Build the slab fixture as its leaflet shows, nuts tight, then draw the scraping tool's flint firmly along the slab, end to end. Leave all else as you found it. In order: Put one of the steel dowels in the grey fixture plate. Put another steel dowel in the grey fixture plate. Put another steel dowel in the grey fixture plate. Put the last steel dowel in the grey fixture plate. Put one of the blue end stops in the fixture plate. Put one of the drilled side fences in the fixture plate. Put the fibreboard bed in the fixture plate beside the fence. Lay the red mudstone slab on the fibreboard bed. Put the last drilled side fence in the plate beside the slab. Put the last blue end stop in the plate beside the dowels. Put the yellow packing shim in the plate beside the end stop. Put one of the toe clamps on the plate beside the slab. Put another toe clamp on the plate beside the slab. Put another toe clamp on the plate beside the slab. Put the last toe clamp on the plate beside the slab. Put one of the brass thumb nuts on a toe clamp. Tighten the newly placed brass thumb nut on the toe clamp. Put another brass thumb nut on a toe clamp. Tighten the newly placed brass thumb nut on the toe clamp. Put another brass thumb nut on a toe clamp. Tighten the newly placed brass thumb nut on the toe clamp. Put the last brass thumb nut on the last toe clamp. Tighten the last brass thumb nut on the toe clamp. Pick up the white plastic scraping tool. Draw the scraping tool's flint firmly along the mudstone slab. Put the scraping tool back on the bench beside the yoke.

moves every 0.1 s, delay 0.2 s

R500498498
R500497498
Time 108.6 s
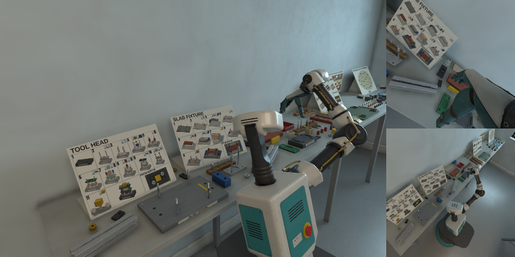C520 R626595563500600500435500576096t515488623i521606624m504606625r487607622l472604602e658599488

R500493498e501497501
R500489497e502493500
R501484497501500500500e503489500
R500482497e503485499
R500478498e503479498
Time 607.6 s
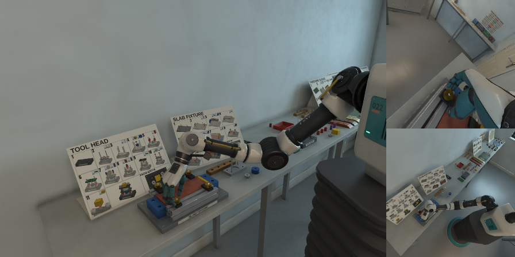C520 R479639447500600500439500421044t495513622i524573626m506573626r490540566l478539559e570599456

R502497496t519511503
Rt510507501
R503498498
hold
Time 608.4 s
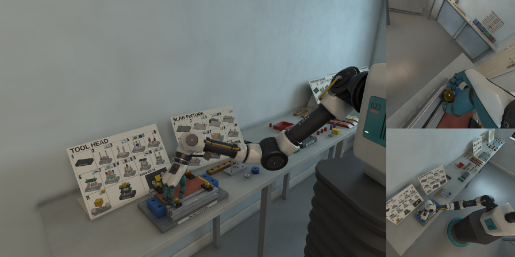C520 R479639446500600500439500420036t515521625i524573626m506573626r490540566l478539559e570599456

Rt500505500i500494500m500494500
hold
R501499499t500505500i500494500m500494500
Rt500505500i500494500m500494500
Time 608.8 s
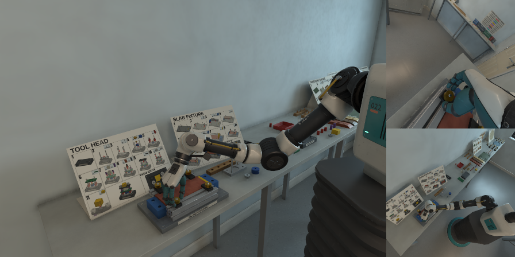C520 R479639446500600500439500420031t515523625i524570626m506570626r490540566l478539559e570600456

Rt500505500i500494500m500494500
Rt500500499i500494500m500499500
Rt500500499i500494499m500500499
Rt500509498i500496499m500495498
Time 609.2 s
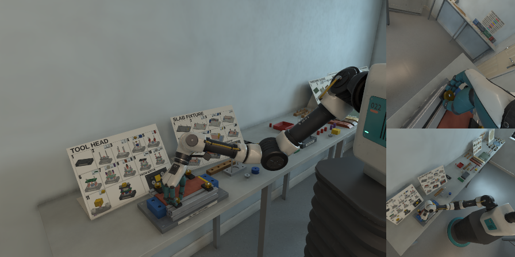C520 R479639446500600500439500420022t515526625i524563626m506565626r490540566l478539559e570599456

R501498500500501500500t502523494i498492497m500488496r500501498l501500498
R501498500500507500500t502525492i498491496m500487495r500500497
R501498499500514500500t503527491i498489496m499486494l501500497
R501498499500518500500t503528490i498488495m499485493r500500497
R501498499500519500500r500500497l500500498
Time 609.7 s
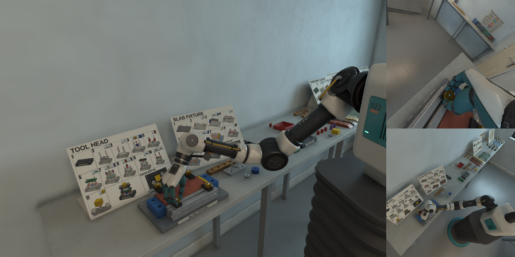C520 R479639446500600500437500422019t515528624i524560625m507564626r490540564l479539558e570600456

R501498499500519501500r500500497l500500498
R501498499501519501500r500500497l500501498
R501498499501519500500
R501498499500519500500r500501497l500501498
